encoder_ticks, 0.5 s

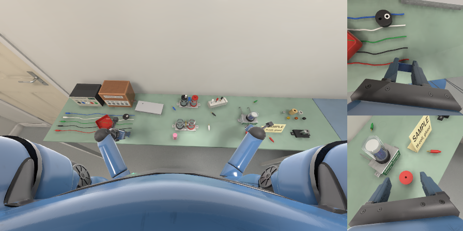R joints 40 -4 106 -8 -64 -167, 423 -535 78, 40 -49 -78, -78 -63 0, 78. L joints 34 -12 113 20 -83 131, 412 343 50, 44 -13 -89, -29 -96 0, 36. Torso joints 803. Base. Camera 97 1 832, 51 1 -86, 2 -100 0
2498,2003,3254,1957,1322,143,78,2430,1915,3331,2280,1100,3534,36,803,0,0,2048

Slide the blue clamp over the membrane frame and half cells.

2498,2003,3254,1957,1322,143,78,2430,1917,3359,2279,1071,3544,0,803,0,0,2048
